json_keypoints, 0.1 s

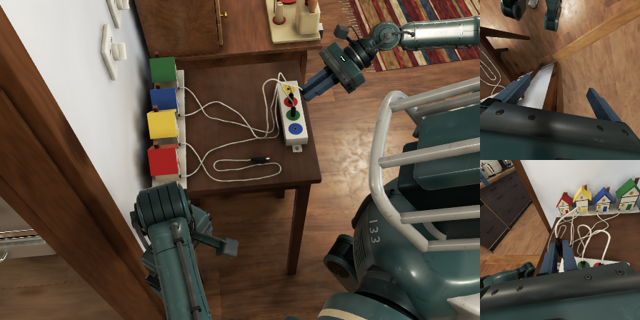R 391 -246 920, 49 76 -43, 83 -56 -4, 12. L 369 254 1006, 0 0 -100, 0 100 0, 110. Base. Camera 117 426 1769, 31 -44 -84, -85 -52 -4
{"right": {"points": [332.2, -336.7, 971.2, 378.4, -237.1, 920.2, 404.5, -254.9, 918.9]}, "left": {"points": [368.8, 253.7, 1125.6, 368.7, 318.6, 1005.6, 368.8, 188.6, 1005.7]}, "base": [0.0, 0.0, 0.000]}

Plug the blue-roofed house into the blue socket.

{"right": {"points": [329.3, -343.5, 922.0, 382.2, -242.0, 884.7, 399.0, -252.9, 884.2]}, "left": {"points": [368.9, 253.5, 1125.7, 368.9, 318.5, 1005.7, 368.9, 188.5, 1005.7]}}
